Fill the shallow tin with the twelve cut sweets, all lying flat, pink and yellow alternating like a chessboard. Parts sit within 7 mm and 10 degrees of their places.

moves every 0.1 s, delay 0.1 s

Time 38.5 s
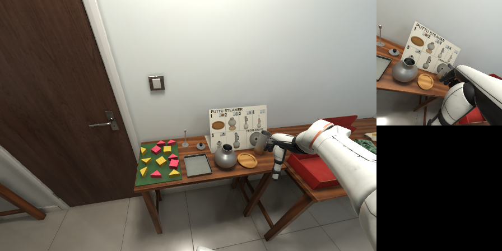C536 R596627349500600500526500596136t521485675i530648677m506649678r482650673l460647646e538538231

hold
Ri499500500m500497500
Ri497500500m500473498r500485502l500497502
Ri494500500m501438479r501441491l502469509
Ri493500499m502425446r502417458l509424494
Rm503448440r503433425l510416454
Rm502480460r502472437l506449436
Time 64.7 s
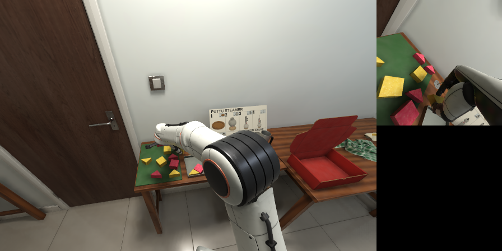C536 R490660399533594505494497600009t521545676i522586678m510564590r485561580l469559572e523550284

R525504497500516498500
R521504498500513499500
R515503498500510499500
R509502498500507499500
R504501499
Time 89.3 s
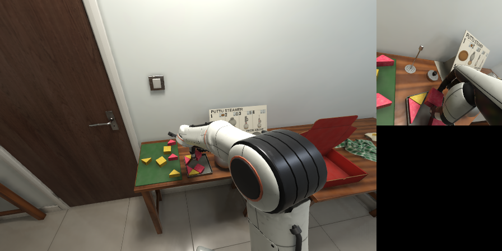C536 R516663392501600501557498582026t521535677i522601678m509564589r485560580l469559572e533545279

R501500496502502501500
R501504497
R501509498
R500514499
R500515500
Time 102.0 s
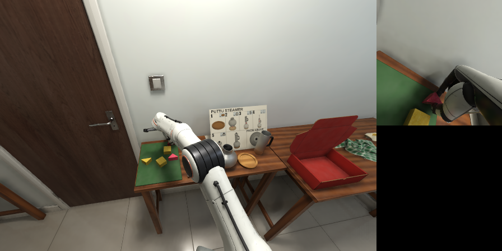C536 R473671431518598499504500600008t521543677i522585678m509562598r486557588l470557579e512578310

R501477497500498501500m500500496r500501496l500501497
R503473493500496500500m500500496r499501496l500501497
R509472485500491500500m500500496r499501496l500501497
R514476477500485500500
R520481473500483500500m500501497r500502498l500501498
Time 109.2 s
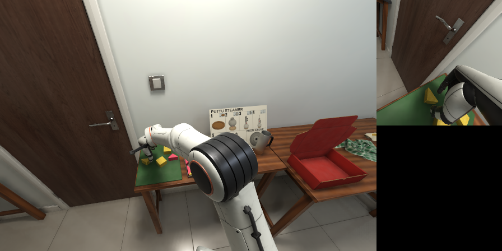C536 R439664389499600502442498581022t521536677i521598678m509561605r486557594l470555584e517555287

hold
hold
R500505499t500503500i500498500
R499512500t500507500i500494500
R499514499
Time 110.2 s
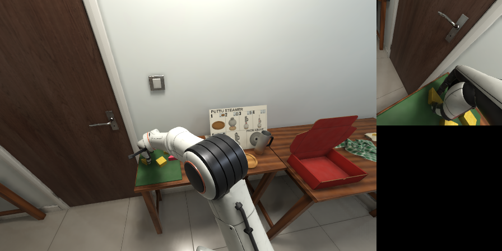C536 R438671389498600503442497582009t521545677i522589679m509561605r486557594l470555584e515557289

Rt501508497i501493497m500501497r500501497l500501498
Rt501512496i501490496m500499495r500500496l501501496
Rm500500495r500500496
Rm500500495r500500496l501501496
Rm500500495r500500496l501501497
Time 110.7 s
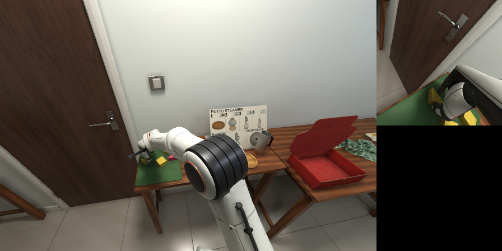C536 R438671389498600503442497582007t522546676i522587678m509561600r486557590l470556581e515557289

R500498499m500500496r500501496l500501497
R500492499m500500496r499501496l500501497
R502484500m500500496r499501496l500501497
R507477500m500500496r500501496l500501497
R515475501m500501496r500501497l500501497
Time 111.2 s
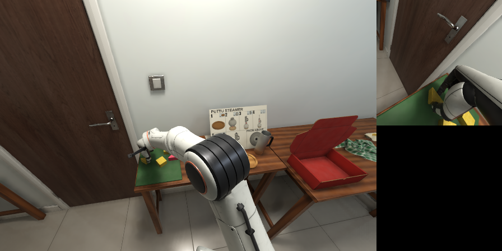C536 R438668389498600503442497582007t522546676i522587678m510562593r486558584l470558576e515556288

R531480504
R546487506m499502498r499502498
R554493507499501500500
R555495507
R555497507
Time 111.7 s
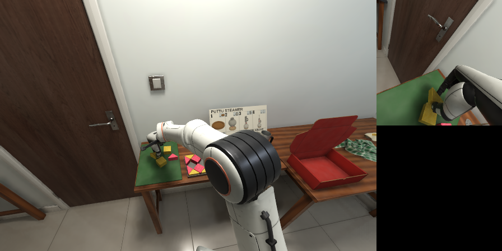C536 R456659392498600503443496582008t522546676i522588678m509564589r486560580l469559573e525550284

R555497507
R555498507499501500500
R554499506
R555501507500501499500
R555501506500501499500
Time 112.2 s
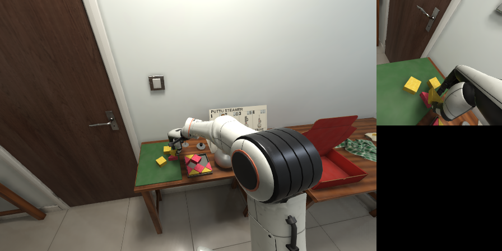C536 R485658396497600503444496583008t522546676i522588678m509564589r485560580l469559573e536547282

R554503506
R554503507
R548505506499501499500
R542505505
R531505503
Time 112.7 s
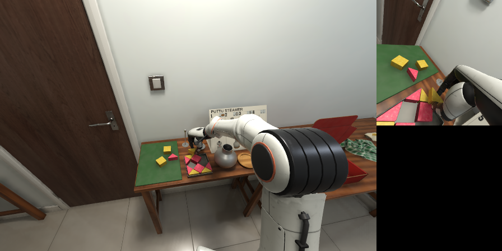C536 R514660400498600503445497583008t522546676i522588678m509564589r485560580l469559573e544547284

R522504502
R511502500
hold
hold
hold
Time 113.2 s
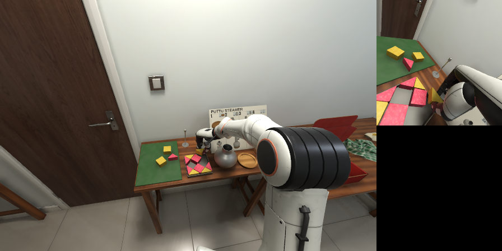C536 R524662401498600502445497583008t522546676i522588678m509564589r485560580l469559573e547548285

R502499498500501500500
R503500497
R503500497
R502500498500501500500
R502504498
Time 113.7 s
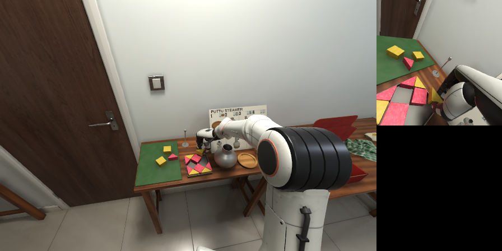C536 R525663401498600502446497584008t522546676i522588678m509564589r485560580l469559573e547547285

R501509498
R500513499
R500514499
R500513499501500501500
R500510499
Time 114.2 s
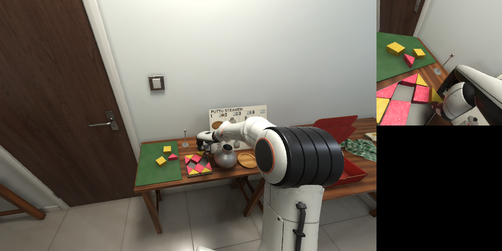C536 R525669400498600502446498584008t522546676i522588678m509564589r485560580l469559573e547549287

R500505499
hold
hold
R500500499t500507498i501492498
Rt500502499i500497499
Rt500499500i500501500
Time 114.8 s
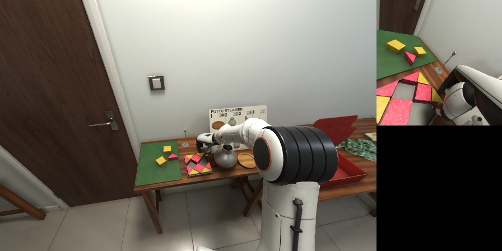C536 R525672401498600503447496584008t521546676i522587678m509564589r485560580l469559573e548550289

R501499499i500502500
R501494499t501499500i500502500
R499488499t500498500i499502500
R490483498498500500500t500494500i499506500m500499502r500499502l500499502
R478483497496500501500t500493500i500507500m500500503r501496504l500500504
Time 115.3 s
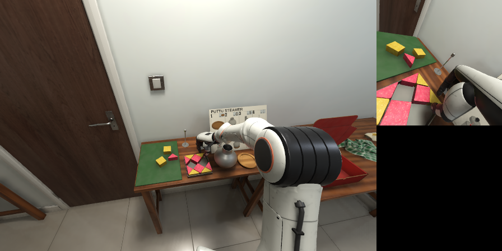C536 R524669401497600502447497584013t522543676i521591678m509564589r485560580l469559573e547549288

R466485497495500501500t500494500i500505500m500498509r500498508l501497507
R457489497494499502500m500499506r500499506l501499504
R453493496493499502500m500499509r500500504l501497505
R451495496493500502500m500500508r500500503l501498504
R452497496493500503500m500500507r500500503l501498504
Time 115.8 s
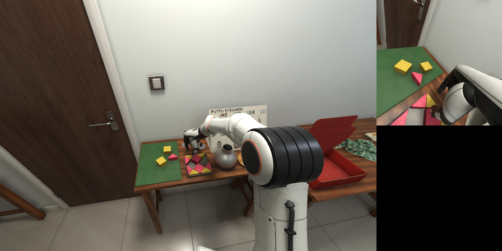C536 R502663399495599491446505584022t521536676i521597678m509562600r486557589l469556581e542549288

R453499496493500503500r500500503l501500503
R458502496494500503500r500500503
R463502496495500503500l500501501
R472502497497500502500
R481503497498500501500m500500501r500500501
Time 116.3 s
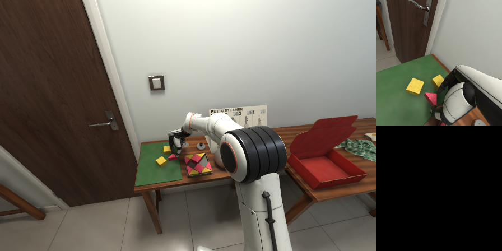C536 R479664397491597479446513583022t521536676i521597678m509562605r486557593l470555585e533554294

R491501498
hold
hold
R501499499500500501500
hold
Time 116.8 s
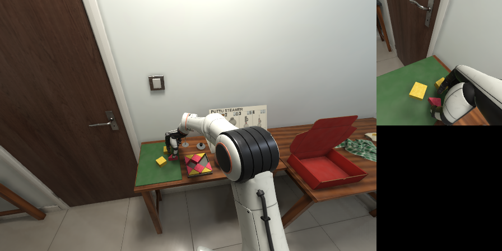C536 R475664396491597477445514583022t521536676i521597678m509561605r486557594l470556585e531556296

hold
R500506499t500502500i500498500
R500513499t500504500i500496500
R500516498t500504500i500496500
R501512498t500504500i500495500
